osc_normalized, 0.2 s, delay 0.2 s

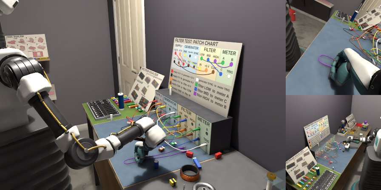R 377 -332 0, -22 14 -97, 53 85 0, 0, tips 18 35 106, 20 49 107, 6 44 66, -10 41 59, -21 41 54. Base. Camera -237 -976 637, 69 66 -32, 68 -73 -3

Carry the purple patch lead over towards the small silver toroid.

[-0.025, -0.008, 0.184, 0.018, 0.018, 0.028, 1.00, 0.000, 0.000, 0.000, 0.000, 0.000, 0.000, 0.000, -0.006, 0.007, 0.000, 0.000, 0.000, -0.002, -0.006, 0.006, 0.000, 0.000, 0.000]
